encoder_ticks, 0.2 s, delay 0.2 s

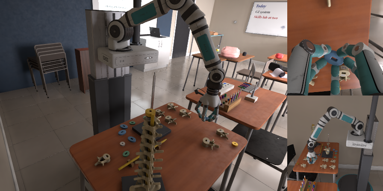R joints -29 55 93 0 32 -4, 548 272 64, 0 0 -100, 84 55 0, 35, tips 0 -26 146, 18 -6 143, 16 20 146, -14 20 145, -25 -8 145. Torso joints 764. Base. Camera 978 -493 574, -72 54 -44, 58 81 5
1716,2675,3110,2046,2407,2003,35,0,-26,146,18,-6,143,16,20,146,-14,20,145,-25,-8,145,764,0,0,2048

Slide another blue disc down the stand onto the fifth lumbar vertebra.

1732,2621,3168,2046,2405,2104,20,0,-19,143,15,-6,142,7,14,141,-10,14,142,-16,-6,141,764,0,0,2048
